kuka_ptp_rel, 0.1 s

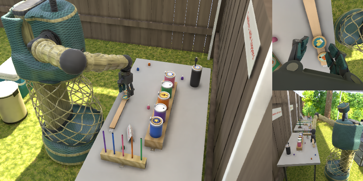R joints 115 36 52 128 92 60 21, 549 -89 64, 0 0 -100, -90 44 0, 65. Torso joints 561. Base. Camera 1065 -1313 1147, -27 73 -63, 94 34 -1

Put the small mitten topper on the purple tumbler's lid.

PTP_REL {A1 -0.09, A2 0.13, A3 -0.18, A4 -0.01, A5 -0.04, A6 -0.07, A7 0.34}
